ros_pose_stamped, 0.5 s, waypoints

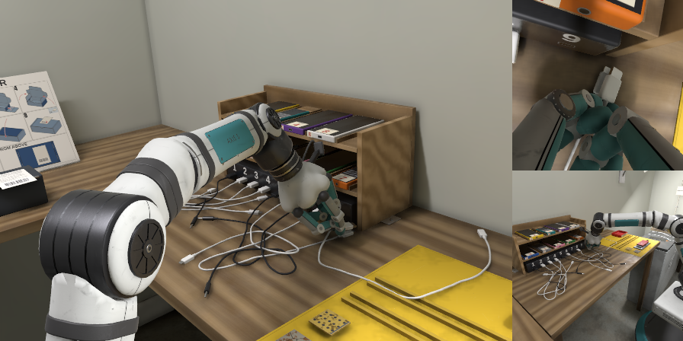R 629 303 23, 51 -17 -84, -46 -88 -11, 6, tips 0 -7 145, -20 7 91, 6 10 147, 14 2 116, 11 -9 115. Base. Camera 103 -381 459, 45 83 -34, 86 -50 -7
pose: {position: {x: 0.6295, y: 0.3031, z: 0.0227}, orientation: {x: 0.928, y: -0.245, z: 0.281, w: 0.016}}
gripper: {position: 0.0056}
thumb: {thumb_x: 0.0000, thumb_y: -0.0065, thumb_z: 0.1449}
index: {index_x: -0.0205, index_y: 0.0070, index_z: 0.0905}
middle: {middle_x: 0.0064, middle_y: 0.0098, middle_z: 0.1474}
ring: {ring_x: 0.0141, ring_y: 0.0018, ring_z: 0.1161}
little: {little_x: 0.0106, little_y: -0.0093, little_z: 0.1155}
base: {forward: 0.0000, left: 0.0000, turn_left: 0.000}

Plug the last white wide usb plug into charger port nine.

pose: {position: {x: 0.6290, y: 0.3131, z: 0.0223}, orientation: {x: 0.931, y: -0.211, z: 0.299, w: 0.016}}
gripper: {position: 0.0000}
thumb: {thumb_x: 0.0000, thumb_y: 0.0000, thumb_z: 0.1409}
index: {index_x: -0.0200, index_y: 0.0068, index_z: 0.0926}
middle: {middle_x: 0.0051, middle_y: 0.0069, middle_z: 0.1460}
ring: {ring_x: 0.0133, ring_y: -0.0036, ring_z: 0.1117}
little: {little_x: 0.0130, little_y: -0.0064, little_z: 0.1110}
base: {forward: -0.0001, left: 0.0004, turn_left: 0.000}
